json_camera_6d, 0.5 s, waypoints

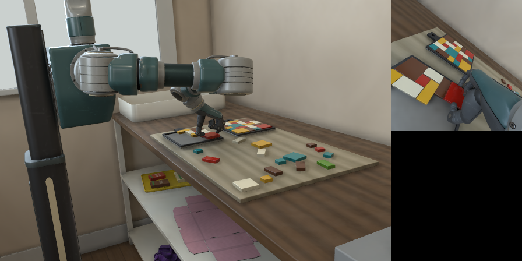R 55 19 1366, 4 94 33, 90 -18 39, 28, tips 17 18 107, 16 78 108, 6 45 63, -10 42 56, -22 42 51. Base. Camera 400, -7 -96 -25
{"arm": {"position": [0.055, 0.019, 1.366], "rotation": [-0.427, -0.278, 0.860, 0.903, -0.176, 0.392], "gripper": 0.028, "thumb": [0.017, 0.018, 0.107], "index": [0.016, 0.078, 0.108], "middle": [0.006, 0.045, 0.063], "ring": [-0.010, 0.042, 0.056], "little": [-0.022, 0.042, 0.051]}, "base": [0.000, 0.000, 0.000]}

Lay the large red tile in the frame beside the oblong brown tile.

{"arm": {"position": [0.057, 0.025, 1.369], "rotation": [-0.427, -0.277, 0.861, 0.903, -0.176, 0.391], "gripper": 0.013, "thumb": [0.015, 0.025, 0.105], "index": [0.017, 0.069, 0.105], "middle": [0.006, 0.045, 0.063], "ring": [-0.011, 0.042, 0.056], "little": [-0.021, 0.042, 0.051]}, "base": [0.000, 0.000, 0.000]}
